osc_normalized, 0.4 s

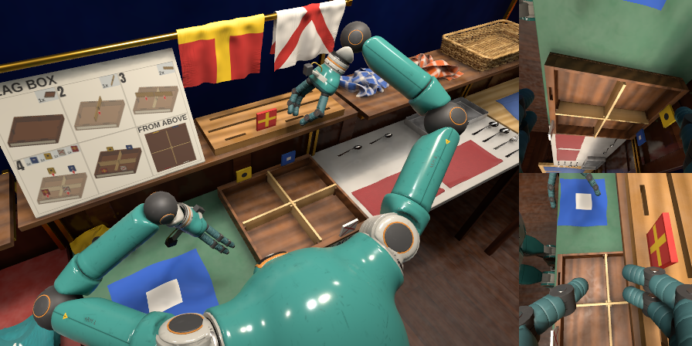R 432 -235 1263, 6 56 -83, 100 -2 6, 31, tips 0 -25 145, 12 24 147, -12 24 147. L 360 76 1024, 15 -49 -86, 98 21 5, 126, tips 0 75 145, 12 -74 147, -12 -74 147. Base. Camera -167 224 1795, 61 -34 -71, -48 -88 2

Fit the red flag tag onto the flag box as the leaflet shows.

[0.383, 0.092, 0.033, 0.005, 0.072, -0.018, 0.50, 0.000, 0.000, 0.000, 0.000, 0.000, 0.000, 0.000, 0.000, 0.000, 0.000, 0.000, 0.000, 0.000, 0.000, 0.000, -1.00, 0.000, 0.000, 0.000, 0.000, 0.000, 0.000, 0.000, 0.000, 0.000, 0.000, 0.000, 0.000]
